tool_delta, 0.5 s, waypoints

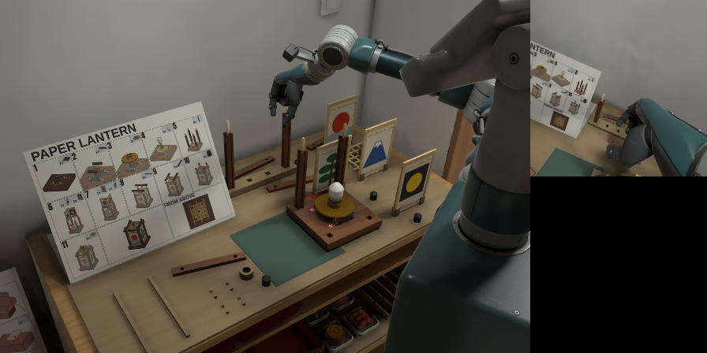R 36 597 1085, -24 96 -17, -52 2 85, 22, tips 15 21 124, 15 73 125, 6 43 74, -10 40 66, -21 39 59. Base. Camera 881, 0 58 82, 100 0 0

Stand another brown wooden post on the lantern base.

R550612530499498496499t500500500i500499500m500500500r500500500l500500499 B500500500
